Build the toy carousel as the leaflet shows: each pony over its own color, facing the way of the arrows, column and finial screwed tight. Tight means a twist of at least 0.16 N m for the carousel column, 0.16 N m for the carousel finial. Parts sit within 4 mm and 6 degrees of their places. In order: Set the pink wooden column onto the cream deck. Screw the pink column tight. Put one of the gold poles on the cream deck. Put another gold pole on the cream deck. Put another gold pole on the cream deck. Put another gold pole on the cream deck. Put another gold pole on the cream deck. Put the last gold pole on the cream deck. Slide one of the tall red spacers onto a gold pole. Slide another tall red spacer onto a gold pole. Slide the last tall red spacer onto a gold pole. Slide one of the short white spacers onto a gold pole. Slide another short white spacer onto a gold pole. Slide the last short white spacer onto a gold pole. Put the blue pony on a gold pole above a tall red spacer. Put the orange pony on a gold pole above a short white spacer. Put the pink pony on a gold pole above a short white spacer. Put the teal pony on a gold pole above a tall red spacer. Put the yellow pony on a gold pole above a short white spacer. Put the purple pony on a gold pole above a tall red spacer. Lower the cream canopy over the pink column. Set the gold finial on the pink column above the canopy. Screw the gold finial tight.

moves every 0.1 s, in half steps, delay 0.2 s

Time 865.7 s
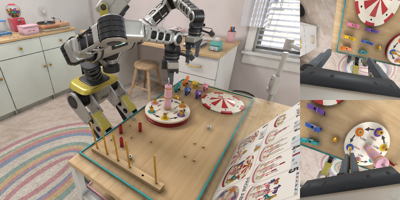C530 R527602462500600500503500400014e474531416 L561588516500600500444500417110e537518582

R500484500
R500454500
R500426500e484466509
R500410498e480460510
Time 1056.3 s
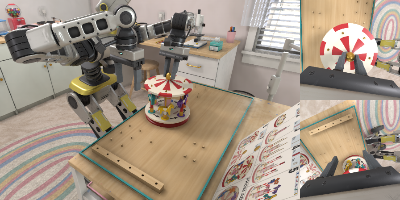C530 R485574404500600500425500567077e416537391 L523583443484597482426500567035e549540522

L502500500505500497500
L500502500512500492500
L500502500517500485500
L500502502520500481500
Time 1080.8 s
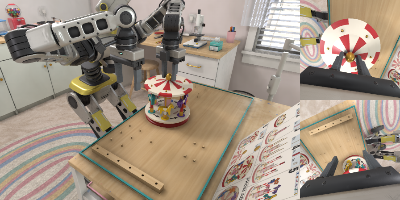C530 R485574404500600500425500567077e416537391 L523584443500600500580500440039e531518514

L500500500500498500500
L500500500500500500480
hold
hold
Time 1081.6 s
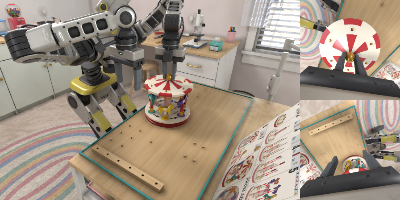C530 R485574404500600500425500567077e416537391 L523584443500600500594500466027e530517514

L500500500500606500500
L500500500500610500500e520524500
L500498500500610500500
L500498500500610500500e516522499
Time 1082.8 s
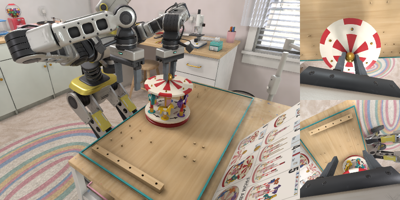C530 R485574404500600500425500567077e416537391 L523584443500600500416500445027e540530513

L500498500500612500500
L500498500500612500500e505516495
L500498500500610500500
L498498500500610500500e505514497
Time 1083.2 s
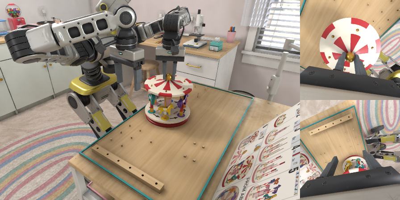C530 R485574404500600500425500567077e416537391 L523584443500600500403500525027e541534513

L498498500500610500500
L498498500500610500500e503512496
L500498500500610502500
L500498500500610502500
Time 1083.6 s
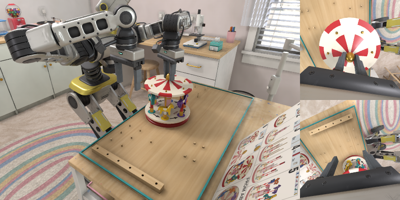C530 R485574404500600500425500567077e416537391 L523584443500600500454500589027e542538512

L498498500500610500500e502510498
L498498500498612500500
L500498500498612500500
L500498500500610500500e500508498
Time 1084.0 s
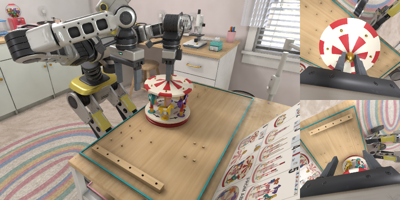C530 R485574404500600500425500567077e416537391 L523584443500600500534500594027e543541511

L500498500500610500500
L500498500500602500500
L500498500500564500500
L500498500500524500500
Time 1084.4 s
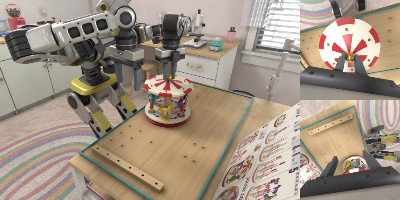C530 R485574404500600500425500567077e416537391 L523584443500600500593500538027e544544511

hold
hold
hold
hold
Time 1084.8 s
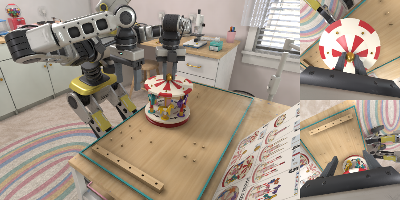C530 R485574404500600500425500567077e416537391 L523584443500600500600500510027e544545510

hold
L500496500
hold
hold
L500496500500500500512
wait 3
L500502502500476500500e500492502
L500502502500434500500
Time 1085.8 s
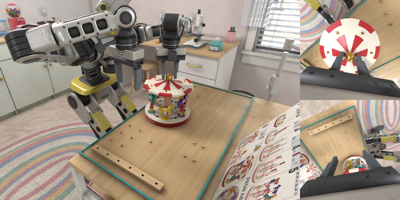C530 R485574404500600500425500567077e416537391 L523584443500600500600500510039e544545510

L500500500500406500500
L500500498500396500500e498488502
L500500500500394500500
L500500500500396500500
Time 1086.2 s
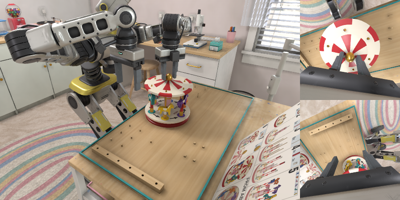C530 R485574404500600500425500567077e416537391 L523584443500600500587500550039e544543511

L500500500500396500500e497486504
L500500500500396500500
L500500500500396500500
L500500500500396500500e495484503
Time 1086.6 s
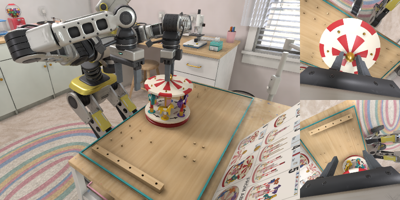C530 R485574404500600500425500567077e416537391 L523584443500600500526500597039e543540511

L500498500500394500500
L500498500500394500500
L500500500500396502500e495484503
L500500500500396500500
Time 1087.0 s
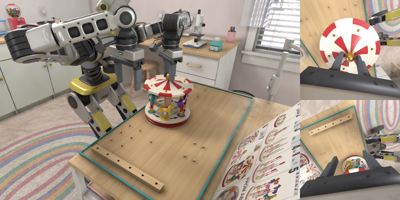C530 R485574404500600500425500567077e416537391 L523584443500600500449500586039e542537512

L500500500500396500500
L500500500500396500500e493482503
L500500502500396500500
L500500500500396500500
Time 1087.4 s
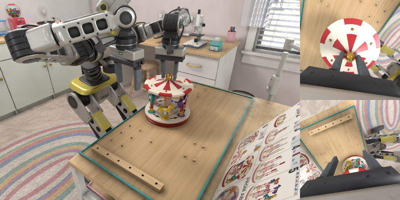C530 R485574404500600500425500567077e416537391 L523584443500600500403500525039e541534513

L500502500500394500500e489480502
L500500500500394500500
L500498500500396500500
L500500500500396502500e489480504
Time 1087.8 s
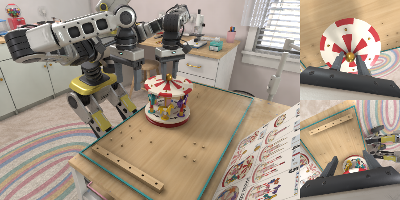C530 R485574404500600500425500567077e416537391 L523584443500600500414500448039e539530513

L500500500500396502500
L498498500500396500500
L500500500500396500500e485476501
L500500500500396500500
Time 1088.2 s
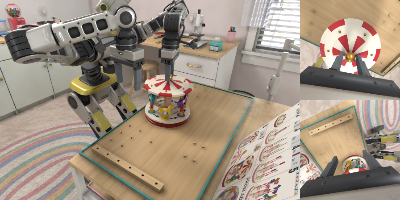C530 R485574404500600500425500567077e416537391 L523584443499600500476500403039e537526514

L500500500500396500500
L500500500500396500500e480476500
L500500500500418500500
L500498500500460498500
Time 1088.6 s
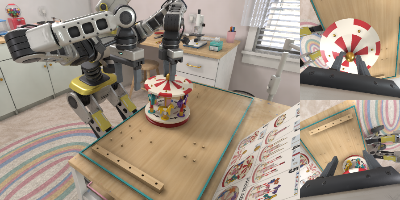C530 R485574404500600500425500567077e416537391 L523584443499600500552500415039e534522514

hold
hold
L500500500500502500480
hold
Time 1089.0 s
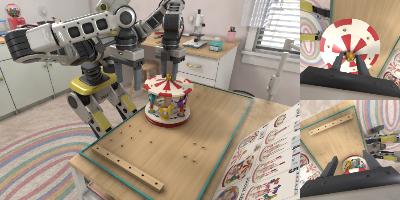C530 R485574404500600500425500567077e416537391 L523584443500600500580500440039e531519514

hold
hold
L500500500500524500500
L500500500500566500500
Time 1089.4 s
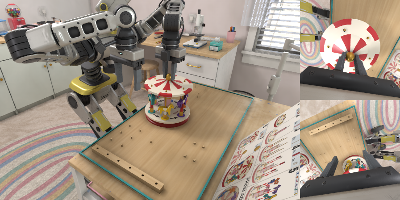C530 R485574404500600500425500567077e416537391 L523584443500600500579500439027e531519514

L500500500500594502490e518520501
L500502500500602502500
L500502500500604500500
L500502500500604500500e515522499
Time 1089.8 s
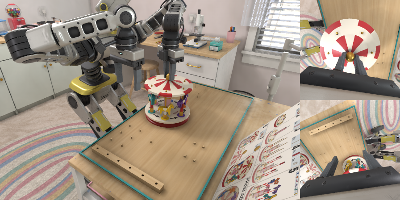C530 R485574404500600500425500567077e416537391 L523584443500600500548500412026e534521514

L500502500500604500500
L500502500500606500500
L500502500500606500500e513520498
L500502500500604500500
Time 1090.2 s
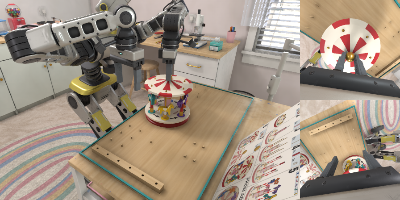C530 R485574404500600500425500567077e416537391 L523584443500600500472500404026e537526514

L500502500500604500500e509518498
L500502500500604500500
L500502500500604500500e507518495
L500502500500606500500
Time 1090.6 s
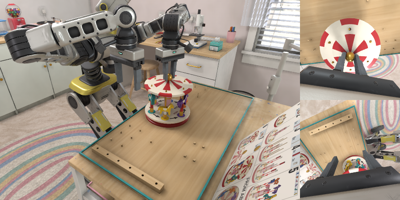C530 R485574404500600500425500567077e416537391 L523584443500600500412500453026e540531513

L500504500500606500500e507516495
L500504500500604500500
L500504500500604500500
L500504500500604500500e503512496
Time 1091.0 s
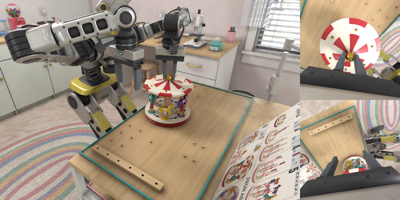C530 R485574404500600500425500567077e416537391 L523584443500600500405500530026e542535513

L500504500500604500500
L500504500500606500500
L500504500500606500500
L500504500500604500500e503512496
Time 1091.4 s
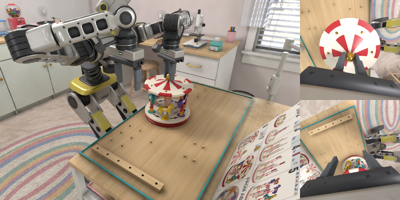C530 R485574404500600500425500567077e416537391 L523584443500600500453500588026e543538512

L500504500500604500500
L500504500500604500500
L500506500500606500500e502510498
L500506500500606500500
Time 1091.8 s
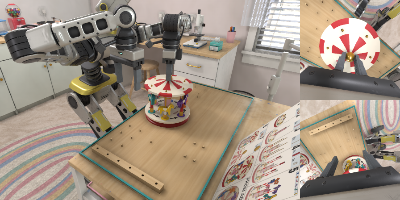C530 R485574404500600500425500567077e416537391 L523584443500600500530500595026e543541511

L500506500500608500500
L500504500500608500500
L500504502500584500500e502506500
L500504502500542500500
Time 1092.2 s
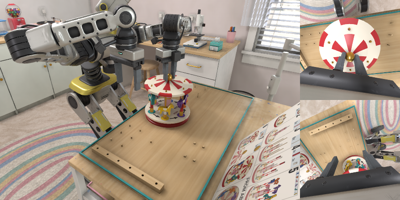C530 R485574404500600500425500567077e416537391 L523584443500600500589500546027e544544511

hold
hold
hold
hold
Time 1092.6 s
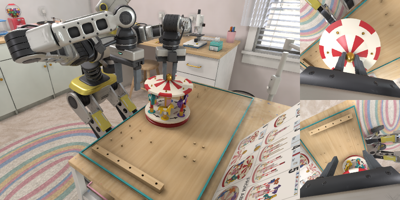C530 R485574404500600500425500567077e416537391 L523585443500600500599500511026e544544511

L500504500500504500500
L500504500500506500500
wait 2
L500504500500502500515
hold
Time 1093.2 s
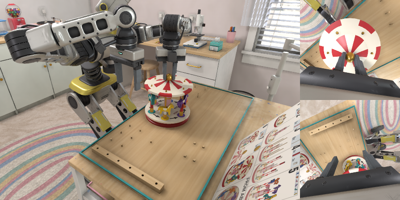C530 R485574404500600500425500567077e416537391 L523585443500600499600500509027e544544511

hold
hold
L500494500
L500470502
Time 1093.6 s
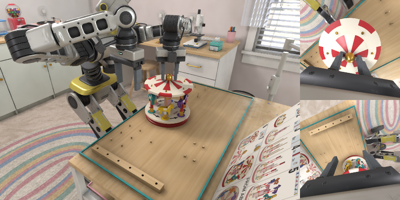C530 R485574404500600500425500567077e416537391 L523585443500600499600500508042e544545511

L503446507
L512442533
L523454561e525474552
L533470580e532468576
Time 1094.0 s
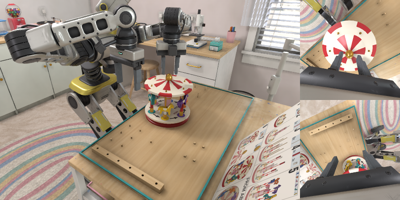C530 R485574404500600500425500567077e416537391 L524577444500600499600500508042e543542511

L536484588e536480588
L536490588e532494586
L533490582502500500500
L523492561
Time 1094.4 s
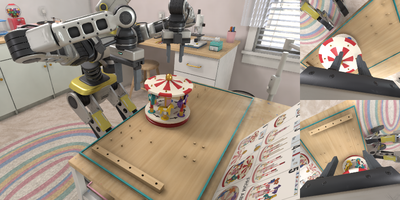C530 R485574404500600500425500567077e416537391 L531571462500600499600500508042e550537527

L515496540
L506500520
hold
L500500500
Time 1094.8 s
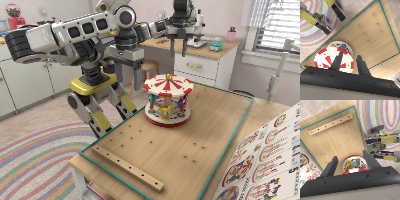C530 R485574404500600500425500567077e416537391 L535570474500600499600500508042e554538540

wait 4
L500502498
hold
hold
hold
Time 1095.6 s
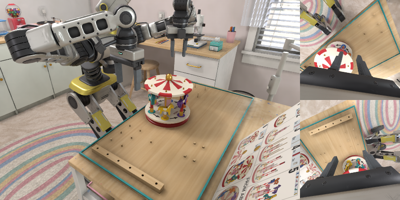C530 R485574404500600500425500567077e416537391 L535570474500600500600500508042e554538540

hold
hold
hold
hold
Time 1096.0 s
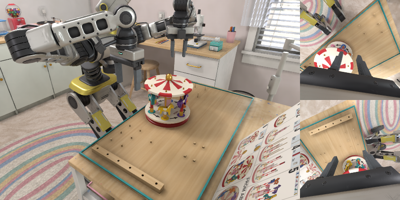C530 R485574404500600500425500567077e416537391 L535570474500600500600500508042e554538540

hold
hold
hold
hold
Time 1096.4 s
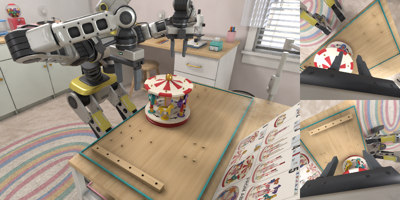C530 R485574404500600500425500567077e416537391 L535570474500600500600500508042e554538540

done
